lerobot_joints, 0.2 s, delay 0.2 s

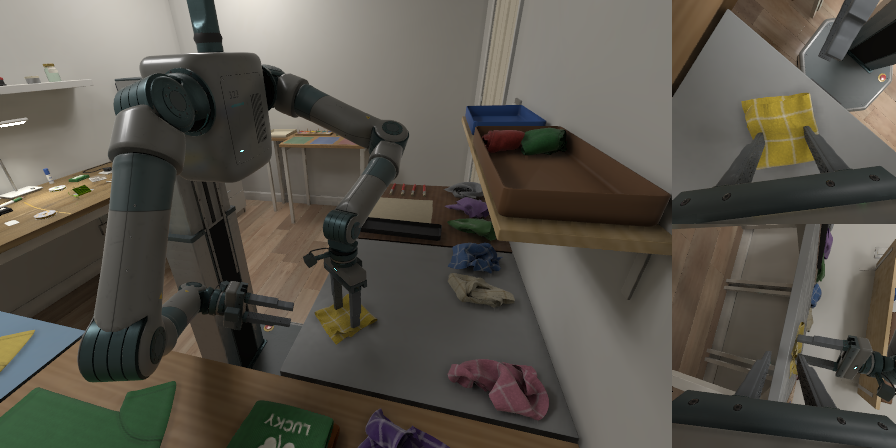R joints 15 43 -121 113 -80 -94 -157, 249 -179 764, 93 25 -26, 25 7 97, 47. L joints 71 -6 -113 93 -112 71 -26, 407 -150 775, 0 0 -100, -73 68 -1, 72. Torso joints 793. Camera 591 -769 1377, -27 85 -46, 96 28 -5
{"right_j1.pos": 15.0, "right_j2.pos": 43.5, "right_j3.pos": -121.4, "right_j4.pos": 113.5, "right_j5.pos": -80.1, "right_j6.pos": -93.6, "right_j7.pos": -156.9, "right_grip.pos": 37, "left_j1.pos": 70.6, "left_j2.pos": -6.3, "left_j3.pos": -113.3, "left_j4.pos": 92.6, "left_j5.pos": -111.9, "left_j6.pos": 70.9, "left_j7.pos": -26.3, "left_grip.pos": 56, "t1.pos": 792.7}

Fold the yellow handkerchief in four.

{"right_j1.pos": 15.0, "right_j2.pos": 43.5, "right_j3.pos": -121.4, "right_j4.pos": 113.5, "right_j5.pos": -80.1, "right_j6.pos": -93.6, "right_j7.pos": -156.9, "right_grip.pos": 37, "left_j1.pos": 71.6, "left_j2.pos": -8.4, "left_j3.pos": -115.9, "left_j4.pos": 93.3, "left_j5.pos": -110.9, "left_j6.pos": 69.3, "left_j7.pos": -41.5, "left_grip.pos": 56, "t1.pos": 792.5}
